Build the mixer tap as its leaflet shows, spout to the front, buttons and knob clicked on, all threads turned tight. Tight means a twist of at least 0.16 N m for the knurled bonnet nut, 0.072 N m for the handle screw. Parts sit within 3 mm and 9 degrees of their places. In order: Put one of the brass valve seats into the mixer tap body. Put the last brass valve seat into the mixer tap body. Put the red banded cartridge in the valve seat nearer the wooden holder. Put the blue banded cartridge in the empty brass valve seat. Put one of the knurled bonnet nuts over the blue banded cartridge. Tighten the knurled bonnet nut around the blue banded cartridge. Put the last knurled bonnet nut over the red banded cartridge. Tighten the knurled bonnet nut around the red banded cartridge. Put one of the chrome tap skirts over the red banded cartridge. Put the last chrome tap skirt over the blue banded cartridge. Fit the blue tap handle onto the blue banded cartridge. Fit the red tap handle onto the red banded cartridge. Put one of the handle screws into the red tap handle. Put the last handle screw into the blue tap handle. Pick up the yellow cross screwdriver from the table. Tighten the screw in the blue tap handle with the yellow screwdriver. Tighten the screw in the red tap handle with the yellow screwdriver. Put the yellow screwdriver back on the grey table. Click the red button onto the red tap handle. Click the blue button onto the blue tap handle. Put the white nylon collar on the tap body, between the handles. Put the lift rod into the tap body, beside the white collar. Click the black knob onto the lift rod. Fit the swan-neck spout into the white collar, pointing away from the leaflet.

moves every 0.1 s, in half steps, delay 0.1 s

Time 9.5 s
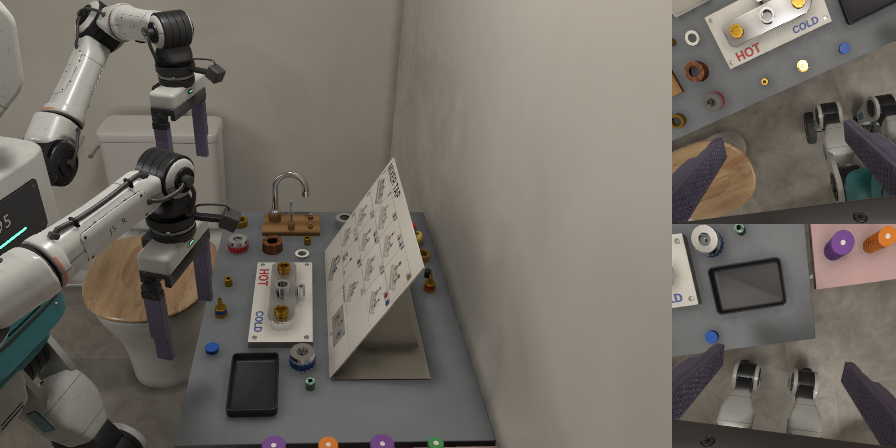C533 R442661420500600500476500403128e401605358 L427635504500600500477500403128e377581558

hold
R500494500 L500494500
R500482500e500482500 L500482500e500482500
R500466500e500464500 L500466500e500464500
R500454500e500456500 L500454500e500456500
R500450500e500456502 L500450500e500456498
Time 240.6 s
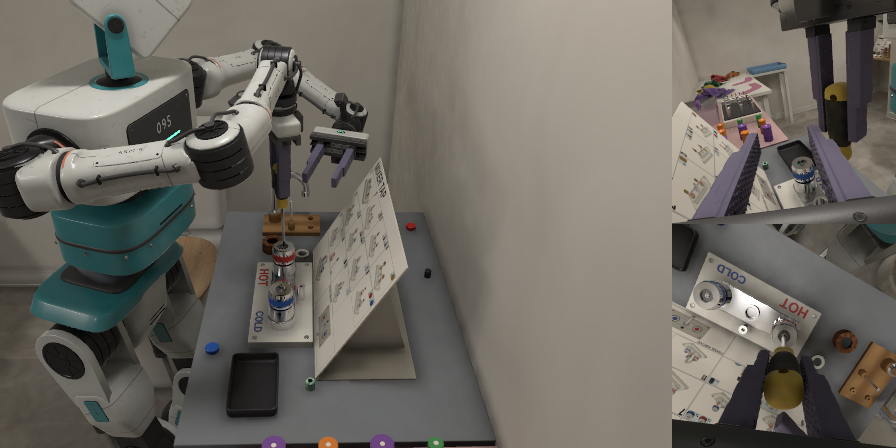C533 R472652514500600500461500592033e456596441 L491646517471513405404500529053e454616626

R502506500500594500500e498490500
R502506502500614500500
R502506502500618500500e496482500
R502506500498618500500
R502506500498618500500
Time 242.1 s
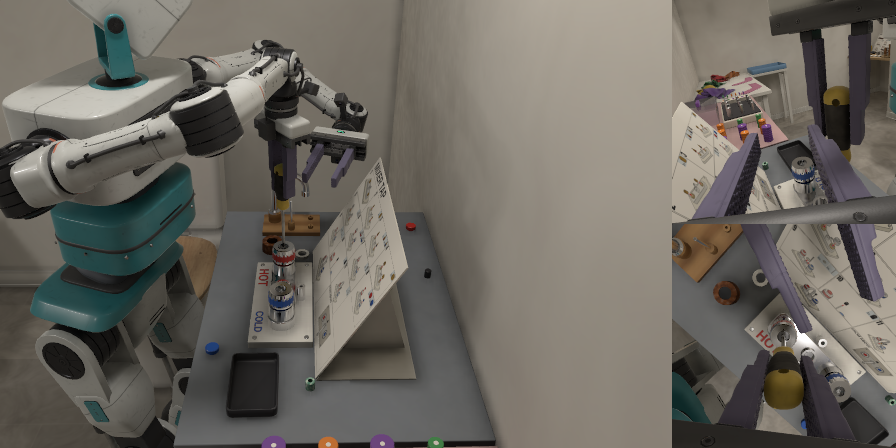C533 R473652514501600501554500416033e452582442 L491646517471513405404500529053e454616626

R498506498498618502500e488474506
R496506498500618502500
R496506498500618502500e484470508
R496506498500618502500
R496506500500618502500
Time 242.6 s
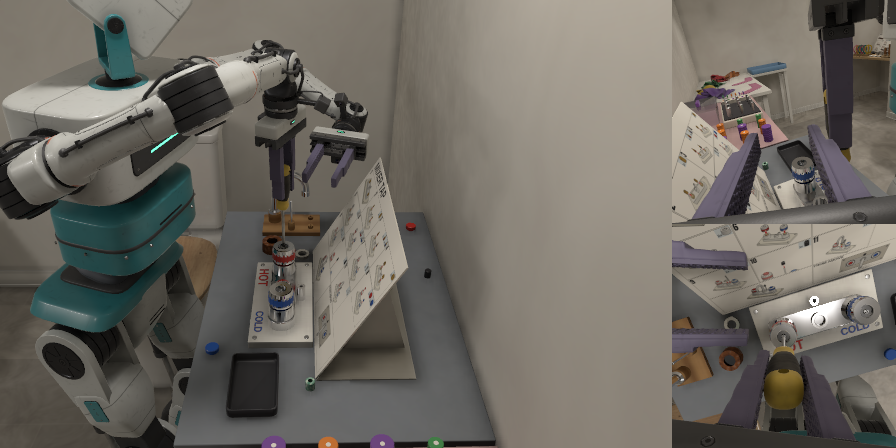C533 R473652513501600500450500413033e449575443 L491646517471513405404500529053e454616626

R496506500500610502500e484470512
R498506500500570500500
R498504502500526500500
hold
hold
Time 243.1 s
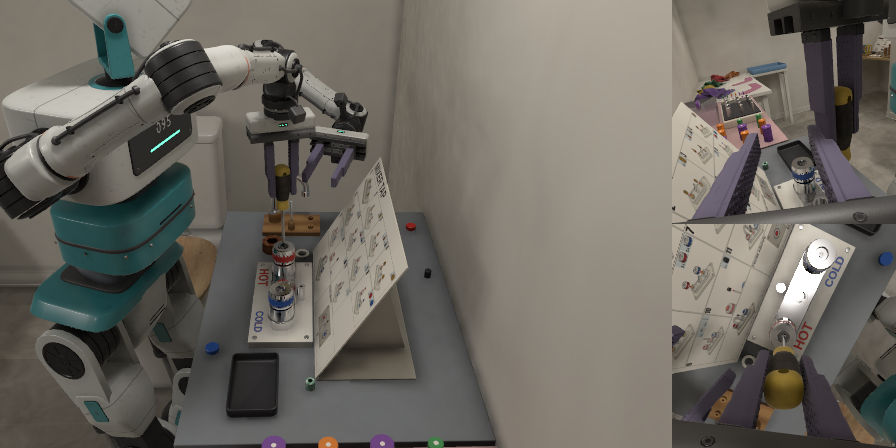C533 R472652513500600499405500470033e445569445 L491646517471513405404500529053e454616626

R500496500
R500488500502494500500
R500488500502454500500
R500494502500408500500
R502500502498388500500e518532494
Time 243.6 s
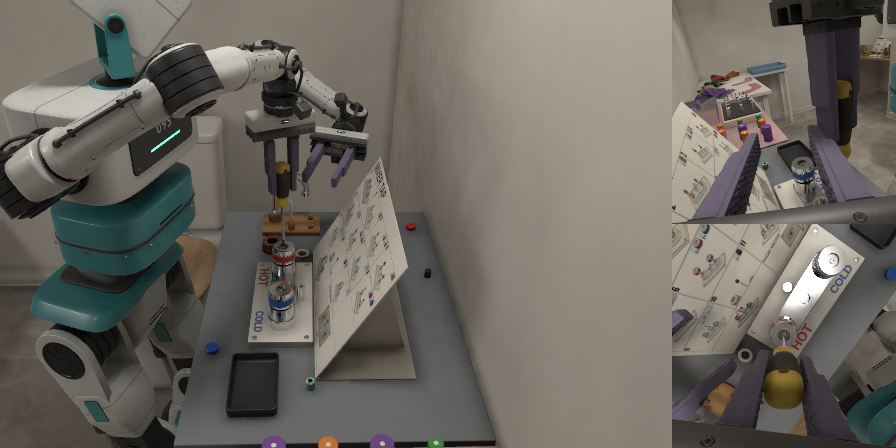C533 R472651513500600500415500448033e446570444 L491646517471513405404500529053e454616626

R502500502498384500500
R500500502500384500500e514528496
R500500502500384500500
R500500502500384500500e512526498
R500500502500384500500
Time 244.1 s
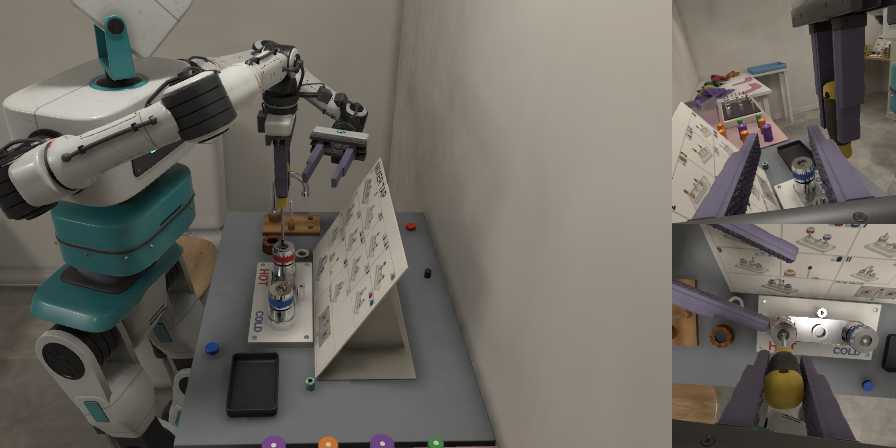C533 R473651514500600500507500400033e450578442 L491646517471513405404500529053e454616626

R498500502500384500500
R498500502500384500500e508520500
R498500502500384500500
R498500502500384498500
R498500500500384498500e506516500
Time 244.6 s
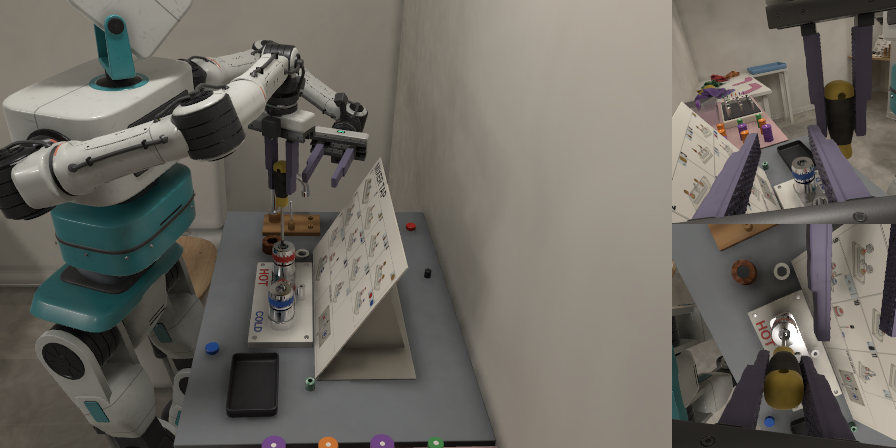C533 R472651514500600500592500461033e453585442 L491646517471513405404500529053e454616626

R498500498498384500500
R498500500500384500500
R498500500500384500500
R498500498500384500500e504514498
R498500498500384500500
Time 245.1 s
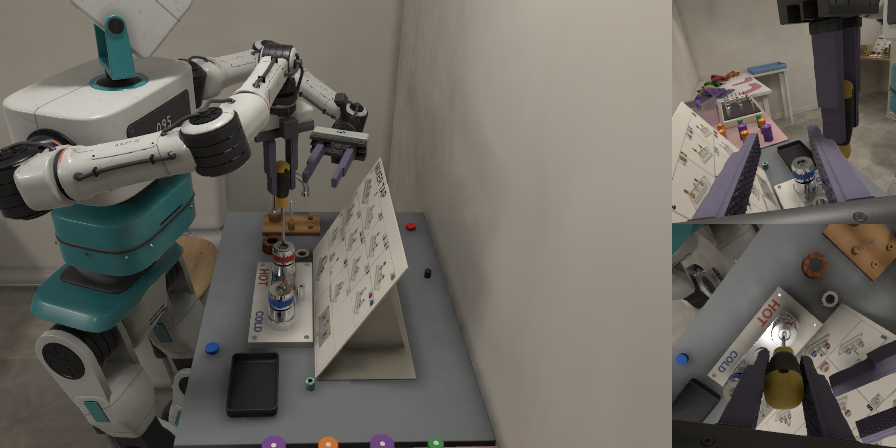C533 R472651514500600500577500564033e455591442 L491646517471513405404500529053e454616626

R500500498500384500500
R500500498500382498500e502512496
R500502498502384500500
R500504498500392500500
R500510498500432500500
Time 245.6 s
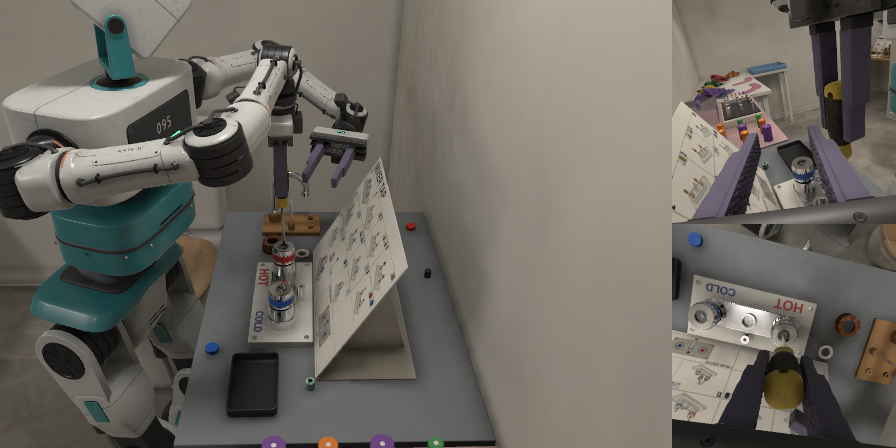C533 R472651514500600500479500598033e456595441 L491646517471513405404500529053e454616626

R500514500500484500500
R500508500500546500500e498492496
R502504502500592500500
R502506502500614500500
R502506502498618500500
